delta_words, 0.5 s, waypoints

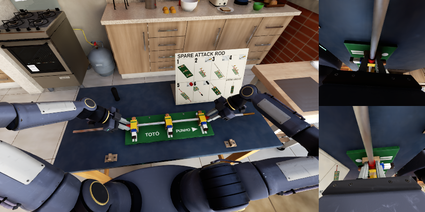R 265 599 372, -60 79 -6, 11 0 -99, 21. L -166 600 321, 60 79 7, -12 -1 99, 21. Base. Camera 638, 0 80 60, 100 0 0

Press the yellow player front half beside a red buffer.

R left 2 tipleft 1 open 37 L right 3 down 1 tipaway 0 open 25 B500500500
